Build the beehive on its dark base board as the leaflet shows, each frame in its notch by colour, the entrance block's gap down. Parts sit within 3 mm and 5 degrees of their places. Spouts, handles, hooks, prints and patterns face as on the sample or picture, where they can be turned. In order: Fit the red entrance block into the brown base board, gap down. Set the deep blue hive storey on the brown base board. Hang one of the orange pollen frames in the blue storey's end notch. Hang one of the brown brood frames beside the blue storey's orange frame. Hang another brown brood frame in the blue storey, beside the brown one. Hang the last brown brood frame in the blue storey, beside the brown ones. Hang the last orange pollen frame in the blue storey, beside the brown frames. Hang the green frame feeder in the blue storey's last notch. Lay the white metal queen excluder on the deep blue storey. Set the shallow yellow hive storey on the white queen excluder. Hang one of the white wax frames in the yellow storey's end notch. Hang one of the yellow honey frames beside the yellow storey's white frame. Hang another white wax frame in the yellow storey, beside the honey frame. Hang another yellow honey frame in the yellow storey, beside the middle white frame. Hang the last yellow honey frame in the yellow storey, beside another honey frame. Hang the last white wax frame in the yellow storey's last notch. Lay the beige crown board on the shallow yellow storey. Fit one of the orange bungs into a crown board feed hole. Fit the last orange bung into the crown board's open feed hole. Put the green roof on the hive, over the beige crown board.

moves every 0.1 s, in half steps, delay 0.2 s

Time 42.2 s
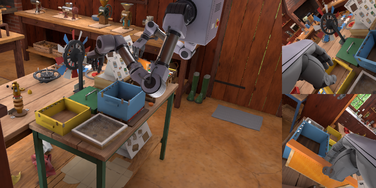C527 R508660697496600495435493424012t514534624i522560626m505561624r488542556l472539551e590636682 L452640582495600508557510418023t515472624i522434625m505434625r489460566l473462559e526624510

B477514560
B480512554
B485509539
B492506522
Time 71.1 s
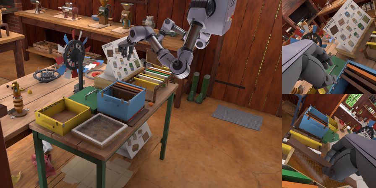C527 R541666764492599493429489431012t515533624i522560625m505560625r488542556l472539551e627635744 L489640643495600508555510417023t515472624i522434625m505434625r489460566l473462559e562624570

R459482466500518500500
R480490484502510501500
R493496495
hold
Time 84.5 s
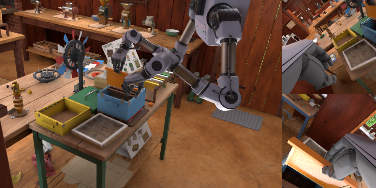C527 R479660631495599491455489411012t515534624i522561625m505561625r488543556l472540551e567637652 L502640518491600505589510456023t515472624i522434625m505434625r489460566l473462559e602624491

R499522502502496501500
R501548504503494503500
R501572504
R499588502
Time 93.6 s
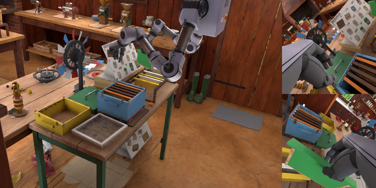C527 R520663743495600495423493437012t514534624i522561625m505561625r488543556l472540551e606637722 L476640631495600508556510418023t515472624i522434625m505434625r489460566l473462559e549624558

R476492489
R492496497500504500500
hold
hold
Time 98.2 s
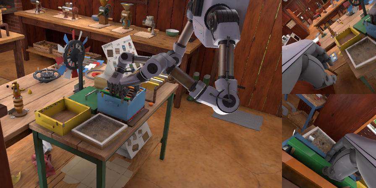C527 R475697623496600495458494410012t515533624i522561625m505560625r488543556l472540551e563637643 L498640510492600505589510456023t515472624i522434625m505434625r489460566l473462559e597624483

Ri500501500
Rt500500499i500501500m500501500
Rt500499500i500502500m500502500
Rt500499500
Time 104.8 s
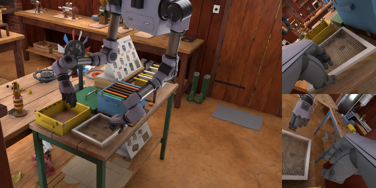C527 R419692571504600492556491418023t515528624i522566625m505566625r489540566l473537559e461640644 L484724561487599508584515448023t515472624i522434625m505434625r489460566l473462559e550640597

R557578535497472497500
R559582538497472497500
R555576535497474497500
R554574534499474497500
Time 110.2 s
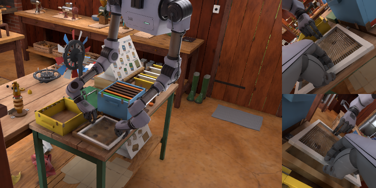C527 R442730591515598491583482448010t515537624i522563626m505562625r489540566l473537559e462640647 L491732560487599508584515447010t514467624i521442625m505443625r488458556l472460552e554640593

Rt500504499i500494498m500499499
Rt501512496i499491497m500496498r500500498l500501498
Rt502518493i499487496m500493497r500500497l500500497
Rt503520491i499483495m500491496r500500497
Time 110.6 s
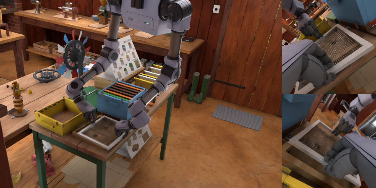C527 R442730591516598491583482448007t515538624i522562626m505558625r489540566l473537559e462640647 L491732560487599508584515447010t514467624i521442625m505443625r488458556l472460552e554640593

R496504505i499483494r500500497l500500498 L503486499
R494480504t500505497i499486495m500496498r500500497l500500498 L501462498
R497448497501502504500t499497502i499492498m500501501r500500497l500500498 L495436490500502500500
R493420485499504502500t499489504i500498500m500505502r500500497l500500498 L487416478500504500500
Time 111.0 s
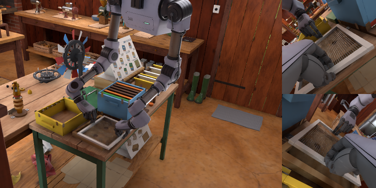C527 R441730591515599492583483447000t517553619i522559625m505553622r489540562l473538556e462640647 L491731560487599508584515447010t514467624i521442625m505442625r488458556l472460552e554640594

R483412475499508502500t498485505i500500501m500504503r500500506l500500505 L475410463500508500500m500516491r500499500l500499499
R478414467500510500500i500499500m500502502r500499506l500500505 L464414451500510500500t504474489i499516493m500518490
R477420462500510500500i500499500m500500501r500500505 L461420443502512501500
R476420460500512500500t500498500 L460420441502512501500
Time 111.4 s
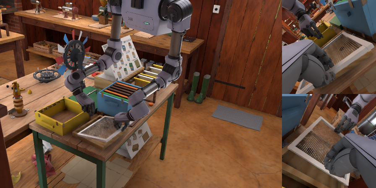C527 R439714589512599491582485444000t516544622i521558626m505556624r489540561l473537555e468641652 L489714556488599507582514444010t514465623i522440625m505441626r488458556l472460551e555640596

R478422460500512500500 L460422441500512500500t503479491i500505499m500517491
R477424462500512500500t501501500i500499499 L461424443500512500500
R480434467500510500500i500499500 L467436450500510500500i499508497m500507497
R487454476501506498500 L477456464500506500500t500509504i500496502m500494503r500503510l501503509
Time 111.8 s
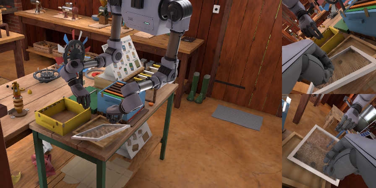C527 R434697580511599490577485438004t515537624i521557626m505556625r489540566l473538559e468641649 L480696544489599508576514437000t515455620i521449622m505451621r488457556l472459551e547641586

R494478487 L488480485
R499496497 Li500497501
L501502503r500500503
hold
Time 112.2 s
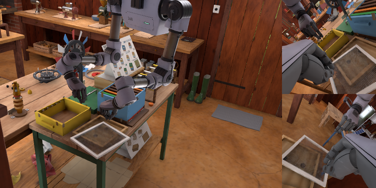C527 R431686575511599490573485434003t515538624i521556626m505556625r489540566l473538559e466640646 L475686535489599509573514433000t515459623i521445625m505446624r489460563l473462558e541640577

Rt500498500i500501499m500501500 Lt500502500i500498500m500498500
R506514500500498500500t500495500i500505499m500505500 L500514506500498500500t500505500i500495500m500494500
R513534500500496500500t500492500i501508500m500508500 L501534515502496501500t500508500i501492500m500491500
R515558501500496500500t500492500i501509500m500508500 L501556522502496501500t500508500i501492500m500492500
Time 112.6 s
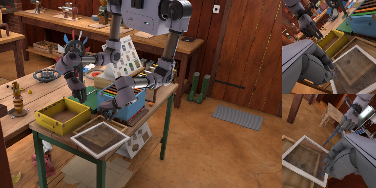C527 R431686575511599490574485434004t515537624i521556625m505557625r489540566l473538559e466640646 L475686536489599509573514433006t515463624i521443625m505443625r489460566l473463560e542640578

R509574499 L500572517
R503582499i500503500 L500584511500498500500
R501588498 L502590505
R500584500 L502586501
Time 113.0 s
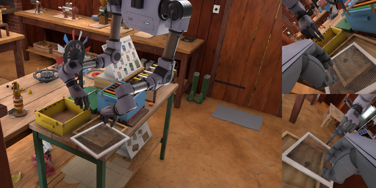C527 R434700575512599490575485435022t515529624i522566625m505565625r489540566l473538559e466640644 L475700540489599510575515435023t514472624i522434625m505434625r489460566l473463560e542640580

R499578502 L501578498
R500564500 L500564500
R500548500 L500548500
R500526500 L500526500
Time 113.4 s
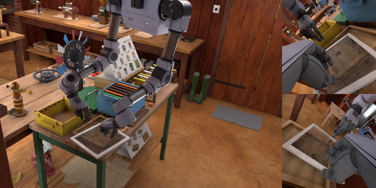C527 R434718575512599491575485435023t515528624i522566625m505566625r489540566l473538559e462639641 L475718540489599510575515436023t514472624i522434625m505434625r489460566l473463560e540640576

hold
L500500500
hold
hold
hold
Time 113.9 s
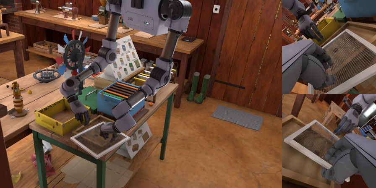C527 R434723575511599490575485435023t515528624i522566625m505566625r489540566l473538559e459638639 L475723540489599510575515436023t514472624i522434625m505434625r489460566l473463560e538639573

B499502500
B497511500
B495520500
B495522500
B497513500
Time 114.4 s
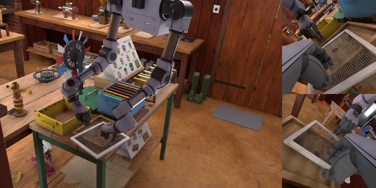C527 R436723574511599490575485435023t515528624i522566625m505566625r489540566l473538559e461638638 L477723539489599510575515436023t514472624i522434625m505434625r489460566l473463560e539639572

hold
hold
hold
hold
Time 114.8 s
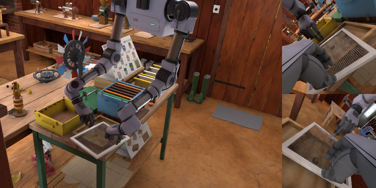C527 R441723571511599490575485435023t515528624i522566625m505566625r489540566l473538559e466638635 L482723536489599510575515436023t514472624i522434625m505434625r489460566l473463560e545639569

hold
R500522500 L500522500
R498542499500498500500 L500542500
R498544499 L499542497
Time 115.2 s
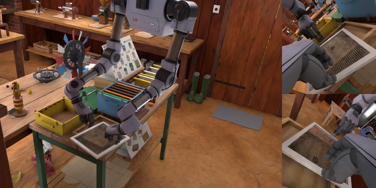C527 R441723571511599490575485435023t515528624i522566625m505566625r489540566l473538559e466638635 L482723536489599510575515436023t514472624i522434625m505434625r489460566l473463560e545639569

R498534499t500501500i500499500m500499500 L499534497t501499500m500501500
R502520501t500504500i500496500m500495500 L500522500t501495500i500504500m500504500
R500508500
Rt500504500i500496500m500495500 Li500504500m500504500
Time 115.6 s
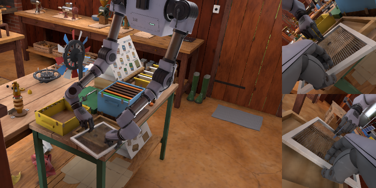C527 R441732571512599490575485436022t515529624i522566625m505565625r489540566l473538559e460636630 L482732536489599510575515436023t515472624i522434625m505435625r489460566l473463560e541638564

Rt500503500i500496500m500495500 Lt500502500i500504500m500504500
Rt500498500i500496500 Li500504500m500504500
Ri500496500m500495500 Li500505500m500504500
Rt500505499i500498499m500498499 Li499506500m500504500
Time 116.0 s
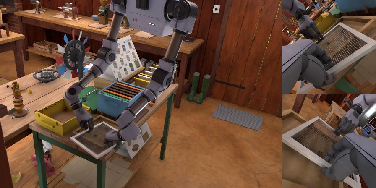C527 R441732571512599490575485436014t515532624i522561625m505560625r489540566l473538559e459636629 L481732536489599510575515436017t515470624i522438625m505439625r489460566l473463560e540637563

Rt501518495i499493498m500493497r500501498l500500498 Lt500494499i500503499m500502499
Rt503528489i499488495m500488494r500500497 Lt501483495i499508497m500506497r500500497l500500498
Rt503529488i499485494m500486493r500500497l500500497 Lt503472490i499513494m500511494
Ri499484494m500485493r500500497 Lt503472488i499514494m500513493r500500497l500500497
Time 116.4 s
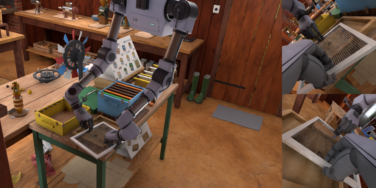C527 R441732571512599490575485436011t515534624i522560625m505559625r489540564l473538558e459636629 L481732536488599510575515436014t515469624i522440626m505442625r489460566l473463560e540637563

Rr500500497l500500498 Lt503472489m500515493r500500497
Rt504528488r500500497l500500498 Li499514495r500500497l500500498
Rr500501497l500500498 Lr500500497l500500498
Lt504473488r500500497l500500498
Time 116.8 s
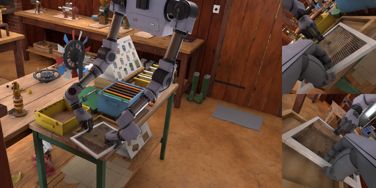C527 R441732571512599490575485436009t515534624i521559625m505559625r489540560l473538555e459636629 L481732536489599510575515436010t515466624i521442625m505442624r489460562l473462556e540637563

Rr500501498l500501498
R501500503 L502500501r500499498l500499498
R501480503r500501498l500501498 L502480501
R500456500 L502456501
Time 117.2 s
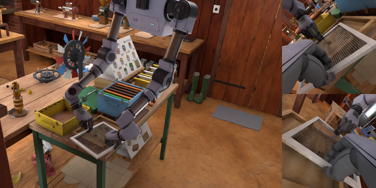C527 R441732571512599490575485436009t515534624i521559625m505559625r488541558l473538553e459636629 L481732536489599510575515436010t515466624i521442625m505442625r489460558l473462554e540637563

R500432500 L500432500m500515492r500499498l500499498
R500418500r500501499l500501499 L500418500
R501410503 L501410503
R504410506 L505410504
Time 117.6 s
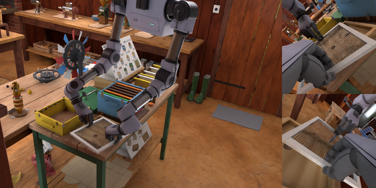C527 R441721571511599490575485436009t515535624i521559625m505559625r488542556l473539551e466638634 L482721536489599509575515436010t515466624i521442625m505442625r488458557l473461552e544639569

R513412511500502500500 L512412508
R519414518 L518414515500502500500
R527420525501502498500 L524418521
R530424530501502498500 L527424525500502500500
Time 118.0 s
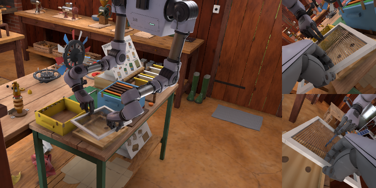C527 R443701573511599490575485435009t515535624i521559625m505559625r488543555l472540551e474640641 L483701538489599509575515436010t515466624i521442625m505442625r488458556l472461551e550640577

R528442527501502498500 L526442522503504499500
R520464520501502498500 L519464518
R509480510 L508480507
L503494503500500500500
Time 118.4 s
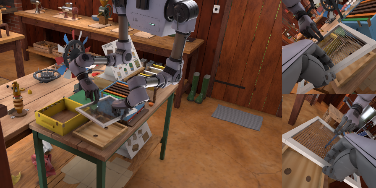C527 R449687579511599490574485434009t515535624i521559625m505559625r488543555l472540551e483641648 L489686543489599510574515434010t515466623i521442625m505442625r488458556l472461551e555641585

hold
hold
hold
B496497502
B488491506
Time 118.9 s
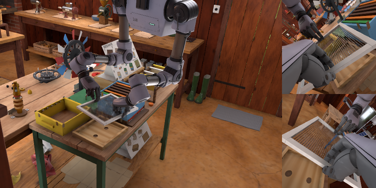C527 R450685580512599490574485434009t515535624i521559625m505559625r488543555l472540551e485641649 L490685543489599510573515434010t515466623i521442625m505442625r488458556l472461551e555641586

B479485510
B471479514
B465473518
B459469521
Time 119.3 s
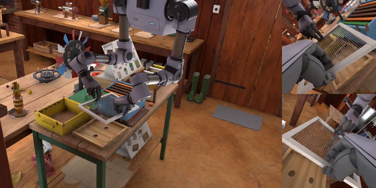C527 R451685584512599490575485435009t515535624i521559625m505559625r488543555l472540551e485641654 L491685548489599510574515435010t515466623i521442625m505442625r488458556l472461551e557641592

B454466523
B450462526
Rt505528488i499484493l500501500 B448460527
B446458528
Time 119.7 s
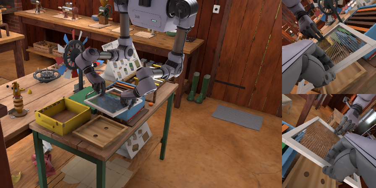C527 R455685601512599491579485440009t515535624i521559625m505559625r488543555l472540551e485641673 L498685568488599509578515440010t515466624i521442625m505442625r488458556l472461551e560641616

B446459527
B448460526
Li499513494m500516491r500499500l500499500 B452463525
B456466523
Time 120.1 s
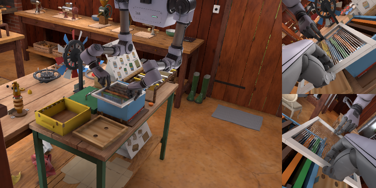C527 R459685625513599492583485447009t515534624i521559625m505559625r488543555l472541551e483641699 L505685596487599508583515446010t515466623i521442625m505442625r488458556l472461551e563641648

B460470520
B467476517
B475481513
B482487509
